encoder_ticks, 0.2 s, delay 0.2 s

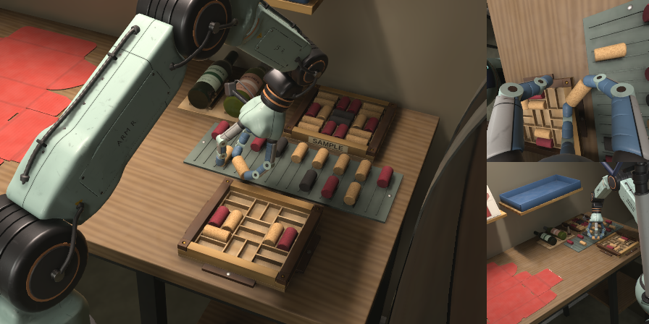R joints 25 45 78 21 73 16, 481 -153 73, -19 41 -89, 58 -69 -44, 55, tips 0 -35 146, 31 18 146, -31 17 146. Torso joints 292. Base. Camera -543 -395 915, 76 17 -62, 24 -97 3
2336,2558,2940,2284,2882,2229,55,0,-35,146,31,18,146,-31,17,146,292,0,0,2048

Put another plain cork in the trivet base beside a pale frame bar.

2341,2498,3049,2220,2813,2036,40,0,-35,147,27,17,146,-27,17,146,292,0,0,2048
